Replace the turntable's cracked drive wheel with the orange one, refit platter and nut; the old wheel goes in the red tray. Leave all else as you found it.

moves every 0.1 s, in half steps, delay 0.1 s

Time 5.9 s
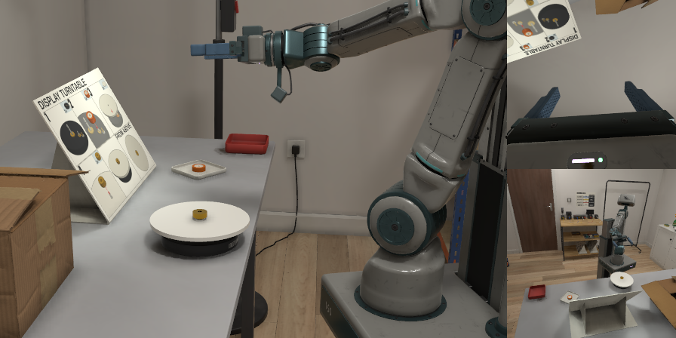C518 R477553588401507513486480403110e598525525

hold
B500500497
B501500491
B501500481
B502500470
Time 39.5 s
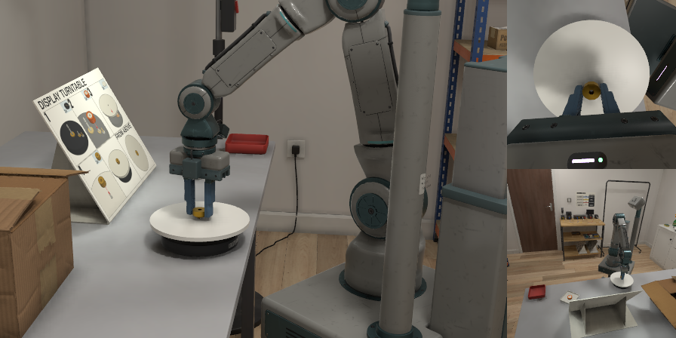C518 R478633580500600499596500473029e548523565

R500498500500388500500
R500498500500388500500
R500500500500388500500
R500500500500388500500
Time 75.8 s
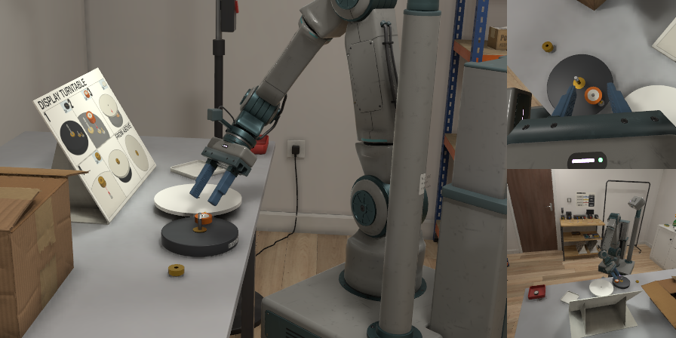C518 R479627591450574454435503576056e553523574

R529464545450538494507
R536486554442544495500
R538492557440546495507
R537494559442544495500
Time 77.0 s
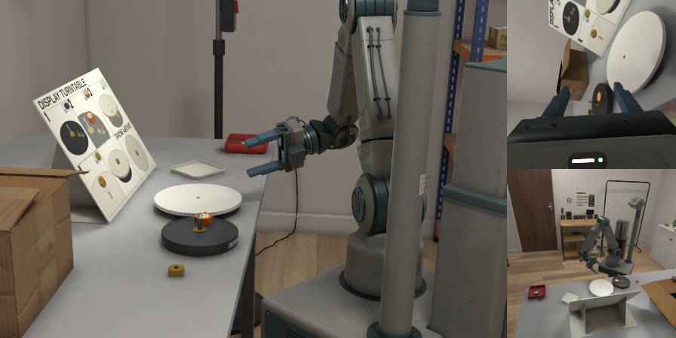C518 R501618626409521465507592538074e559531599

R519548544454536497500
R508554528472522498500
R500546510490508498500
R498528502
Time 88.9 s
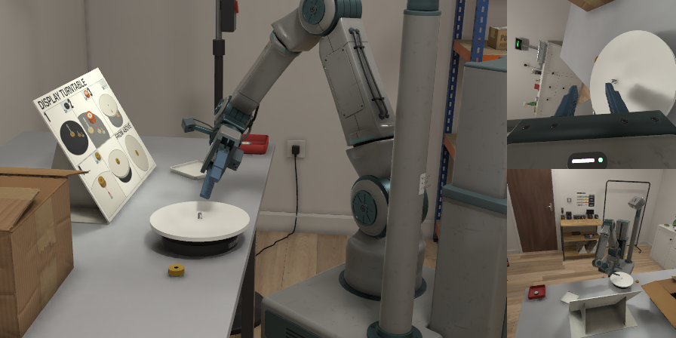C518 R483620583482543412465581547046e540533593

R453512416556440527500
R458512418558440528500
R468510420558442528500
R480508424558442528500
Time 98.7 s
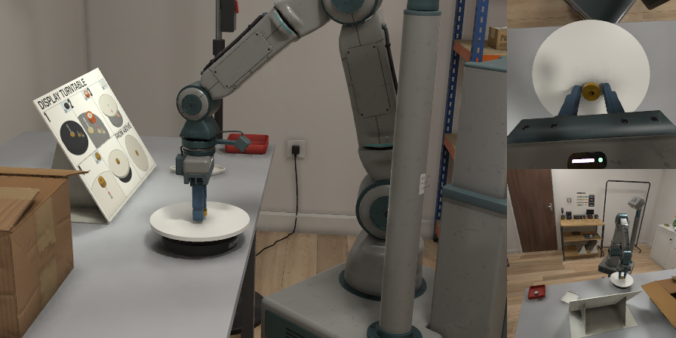C518 R478634580501600500495500400038e546523560

R500500500500492500500
R500500500500454500500
R500500500500412500500
R500498500500392500500
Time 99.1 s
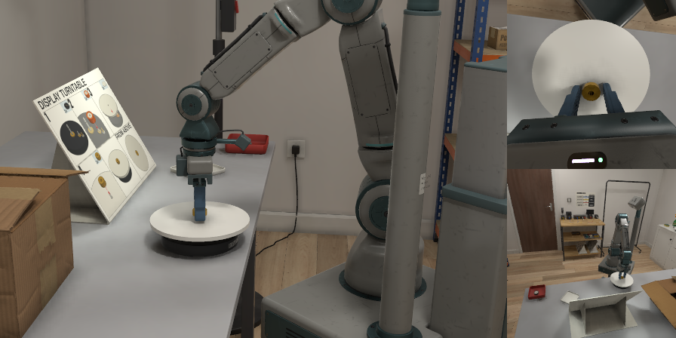C518 R478634580501600500510500401038e546523560

R500498500500388500500
R500500500500388500500
R500500500500388500500
R500500500500388500500
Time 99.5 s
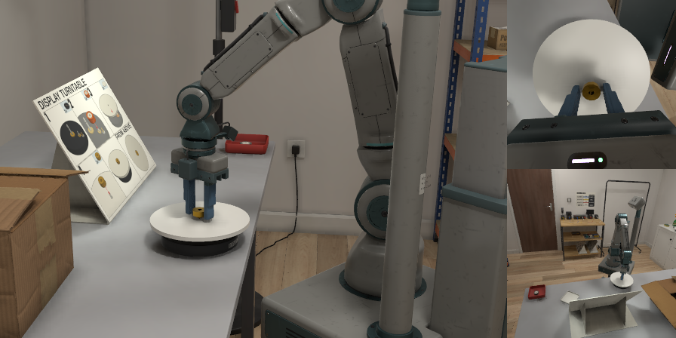C518 R478634580500600500586500449038e546523561

R500500502500390500500
R500500500500390500500
R500500500500388500500
R500500500500388500500
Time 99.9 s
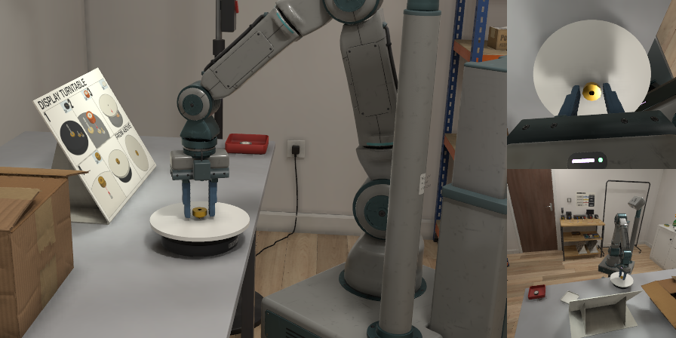C518 R478634580500600500598500520038e547523561

R500500500500388498500
R500500500500388498500
R500500500500388500500
R500500500500390500500
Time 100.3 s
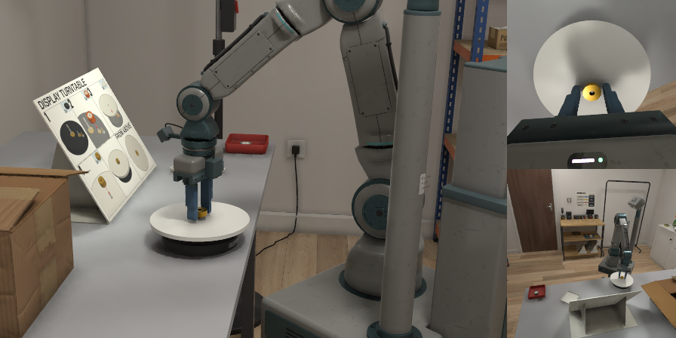C518 R478634580500600500549500587038e547523562

R500498500500390500500
R500498500500388500500
R500500502500388500500
R500500500500388498500
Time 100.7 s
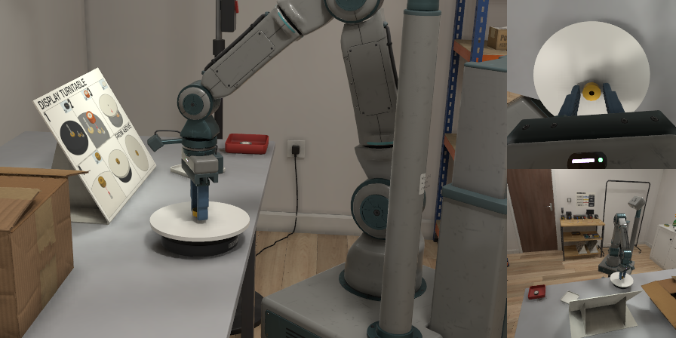C518 R478634580500600500458500591038e547523563

R500500500500388498500
R502500500500390500500
R502500500500390500500
R500500500500388500500
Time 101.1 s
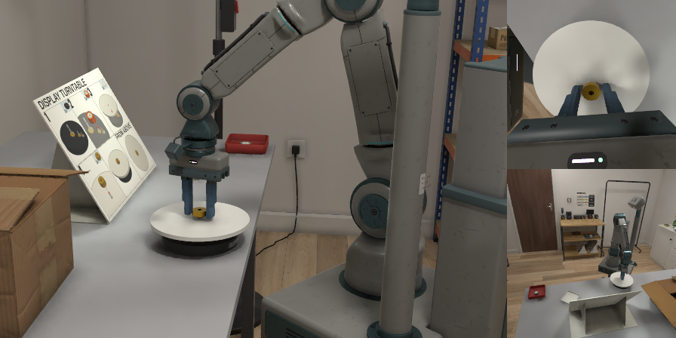C518 R478634580501600500404501529038e547523564

R500500500500388500500
R500500500500388500500
R500500500500396500462
R500500500500436500500
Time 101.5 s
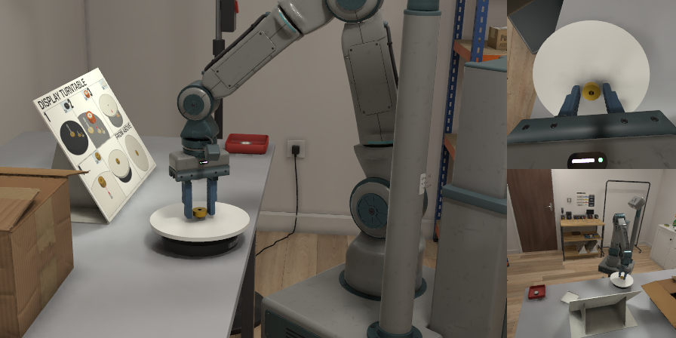C518 R478634580500600500415500448037e548523565

R500500500500478500500
hold
R500500500500508500500
R500500500500548500500
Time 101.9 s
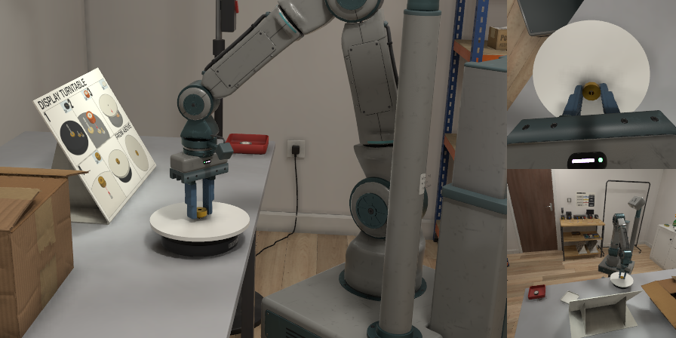C518 R478634580500600500426500432029e548523566

R500500500500590500500
R500500500500608500500
R500500500500610500500
R500500500500610500500
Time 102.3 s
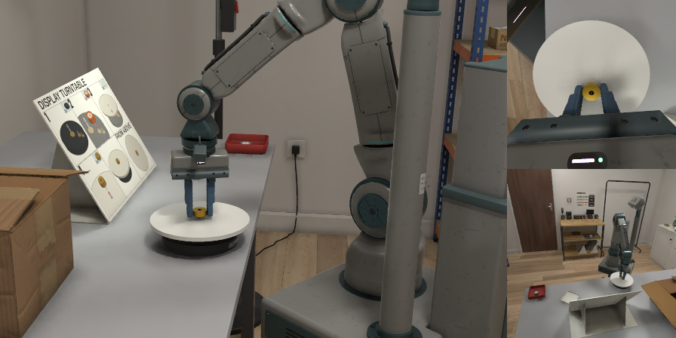C518 R478634580501600500400501492029e547523565

R500500500500612500500
R500500500500612500500
R500500500500612500500
R500500500502612500500
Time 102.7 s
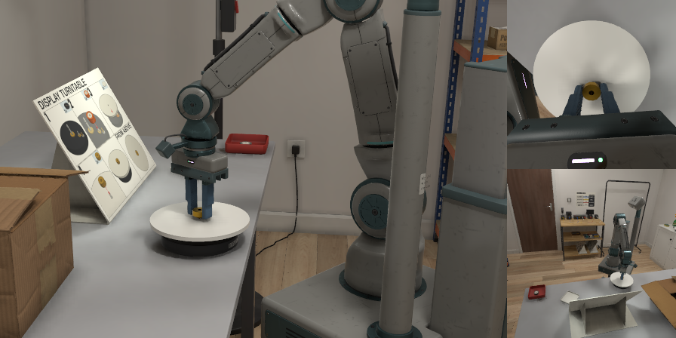C518 R478634580501600500421501561029e547523564

R500500500502612500500
R500500500500612502500
R500500500500610502500
R500500500502610500500
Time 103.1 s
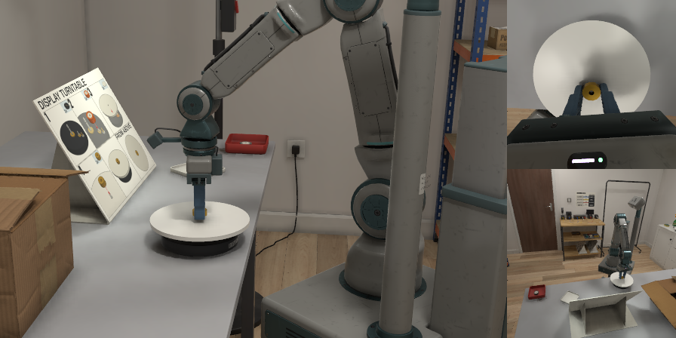C518 R478634580500600500504500600029e547523563

R500500500500612500500
R500500500500612500500
R500500500500612500500
R500500500500612500500
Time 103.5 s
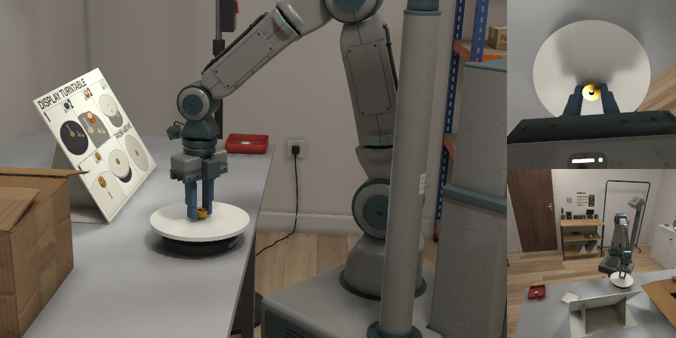C518 R478634580500600500577500563029e547523562

R500500500500612500500
R500500500500612500500
R500500500500612500500
R500500500500612500500
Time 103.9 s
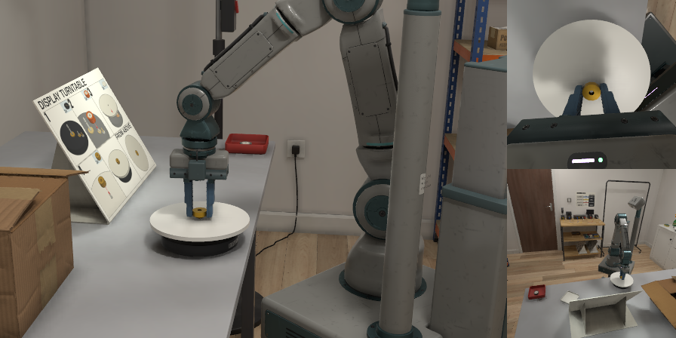C518 R478634580500600500599500483029e546523562

R500500500500610500500
R500500500500610500500
R500500500500612500500
R498500500500612500500
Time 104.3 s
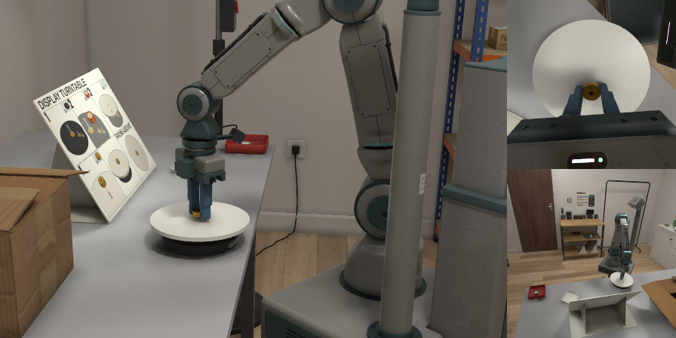C518 R478634580500600500562500422029e546523561

R498500500500604500500
R498500500500566500500
hold
hold
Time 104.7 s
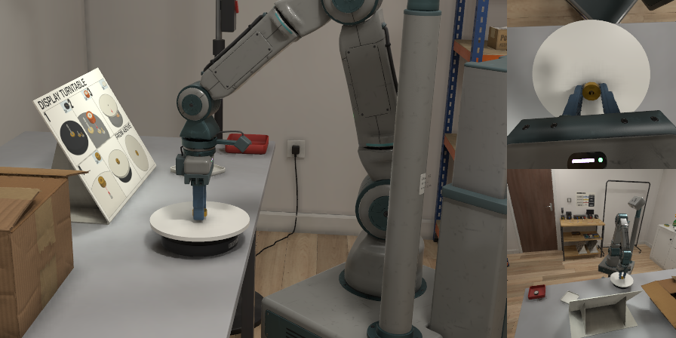C518 R478634580500600500497500400029e546523560

hold
R500500500500500500514
R500500500500500500509
R500500500500498500500
hold
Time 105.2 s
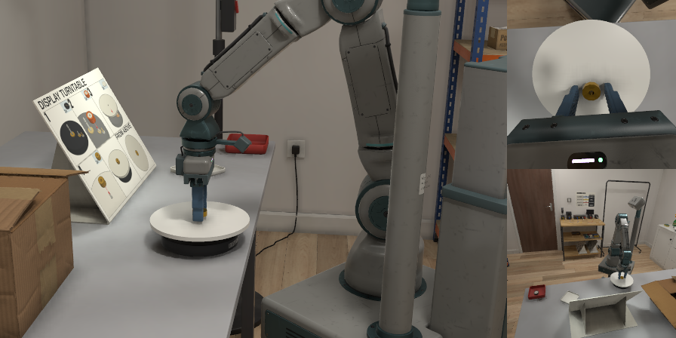C518 R478634580500600500495500400038e546523560

R500500500500474500500
R500500500500430500500
R500500500500400500500
R500498500500390500500
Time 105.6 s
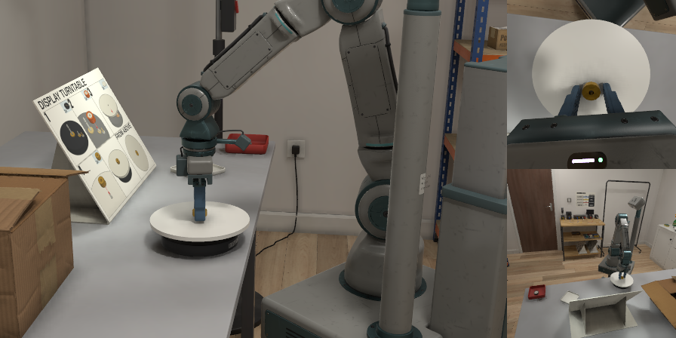C518 R478634580500600500520500402038e546523560

R500498500500388500500
R500500500500388500500
R500500500500388500500
R500500500500388500500
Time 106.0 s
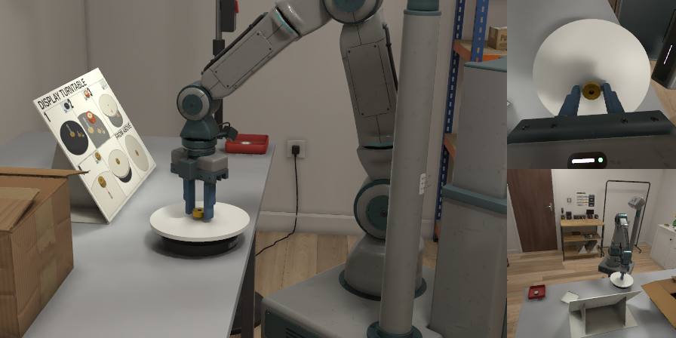C518 R478634580500600500586500449038e546523561

R500500502500388500500
R500500500500388498500
R500500500500390498500
R500500500500390500500
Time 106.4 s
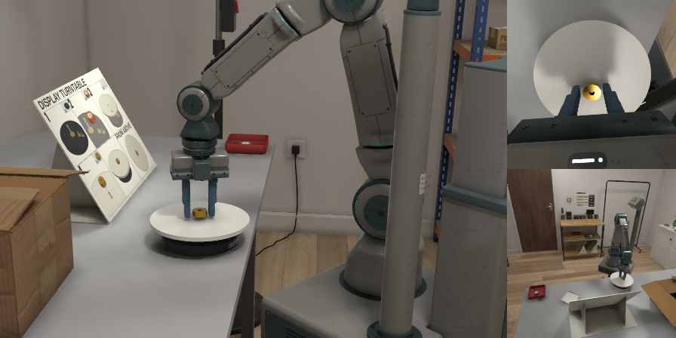C518 R478634580500600500598500521038e546523562

R500500500500388500500
R502500500500388500500
R500500500500388500500
R500500500500388500500e498500498
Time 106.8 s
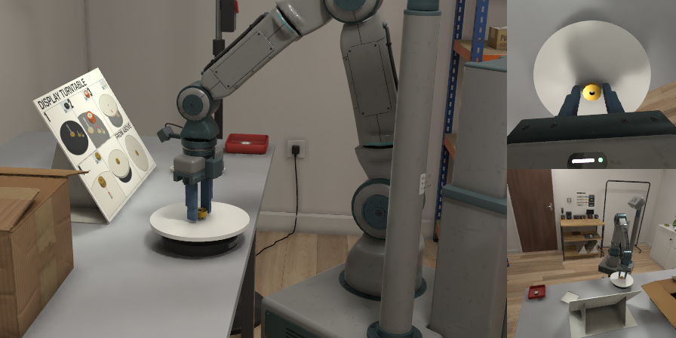C518 R478634580500600500540500592038e547523563

R500500500500390500500
R500500500500390500500
R502500502500388498500
R500500500500388498500
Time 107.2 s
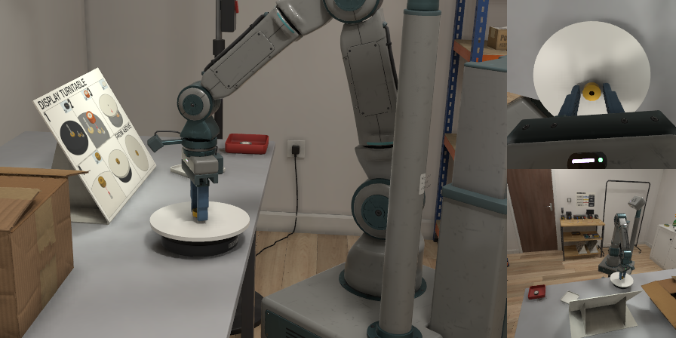C518 R478634580500600500458500591038e547523563

R500500500500388500500
R500500500500388500500
R500500500500388500500
R500500500500390500500
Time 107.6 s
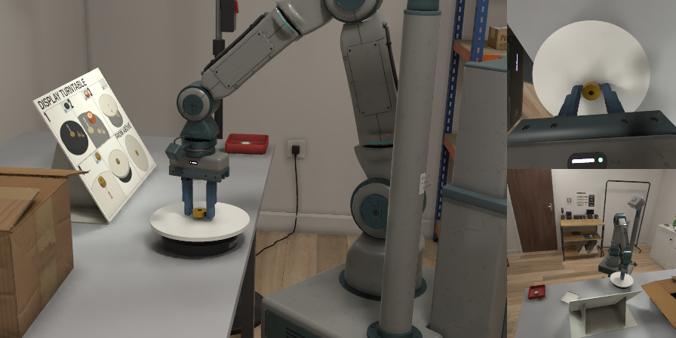C518 R478634580501600500408501538038e547523564

R500500500500390500500
R500500500500388500500
R500500500500414500462
R500500500500458500500
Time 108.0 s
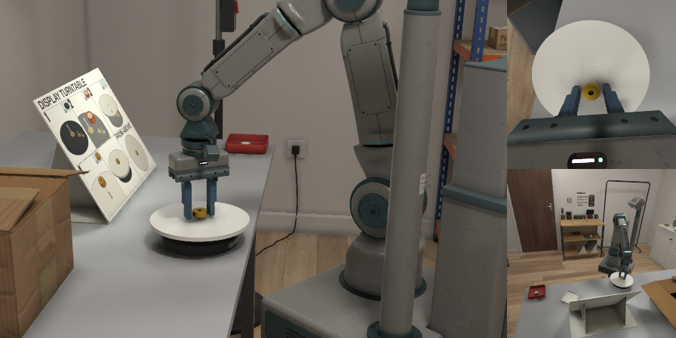C518 R478634580501600500410501457038e547523565

hold
hold
R500500500500526500500
R500500500500570500500
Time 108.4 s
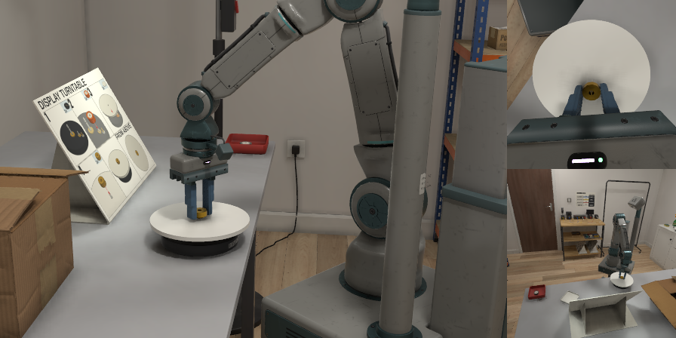C518 R478634580501600500426501432029e547523565

R500500500500602502500
R500500500500612502500
R500500500500612500500
R500500500500612500500
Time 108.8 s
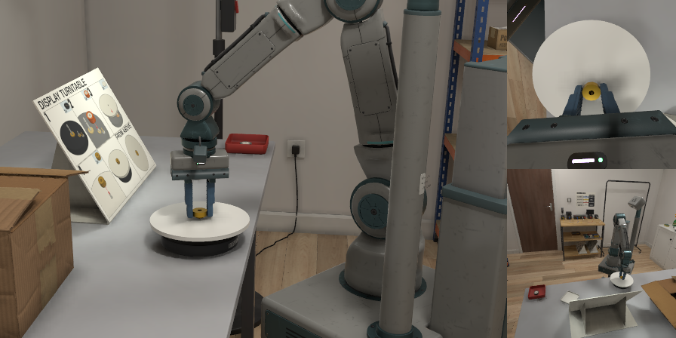C518 R478634580500600500400500492029e547523564

R500500500500612502500
R500500500500612502500
R498500500500610500500
R498500500500610500500
